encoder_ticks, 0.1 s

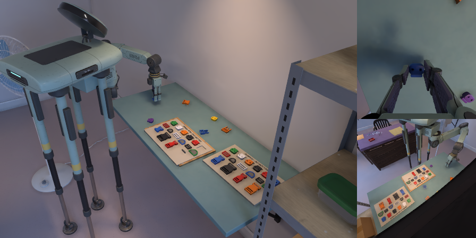R joints -54 106 77 137 70 86 -62, 527 -99 49, 0 -1 -100, -39 -92 0, 35. Torso joints 558. Base. Camera -766 -1286 1042, 66 51 -55, 61 -79 0
1437,3254,2928,3606,2847,3031,1348,35,558,0,0,2048

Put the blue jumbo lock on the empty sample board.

1528,3262,2901,3598,2821,3045,1427,0,558,0,0,2048
